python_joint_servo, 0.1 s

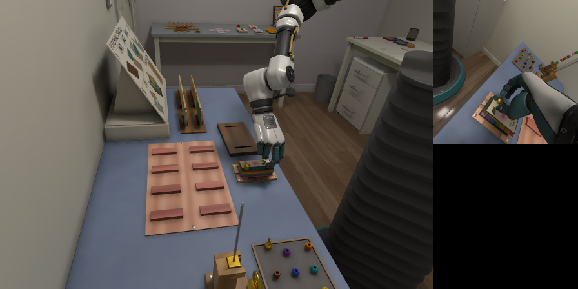R joints -37 68 110 90 -34 -56, 267 -385 828, 0 -1 -100, 60 80 0, 16, tips 15 31 124, 24 62 125, 6 63 125, -10 41 65, -22 39 59. Torso joints 435. Base. Camera 892 -176 1310, -70 -44 -57, -56 82 5
arm.servo_j([-0.647, 1.192, 1.921, 1.575, -0.601, -0.971])
arm.gripper.move(0.016)
arm.move_thumb(0.015, 0.031, 0.124)
arm.move_index(0.024, 0.062, 0.125)
arm.move_middle(0.006, 0.063, 0.125)
arm.move_ring(-0.010, 0.041, 0.065)
arm.move_little(-0.022, 0.039, 0.059)
torso.move(0.435)
base.move(0.000, 0.000, 0.000)

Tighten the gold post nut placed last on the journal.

arm.servo_j([-0.437, 1.070, 1.809, 1.651, -1.010, -1.344])
arm.move_thumb(0.015, 0.032, 0.124)
arm.move_index(0.023, 0.062, 0.125)
arm.move_middle(0.006, 0.062, 0.126)
arm.move_ring(-0.010, 0.041, 0.066)
arm.move_little(-0.021, 0.039, 0.059)
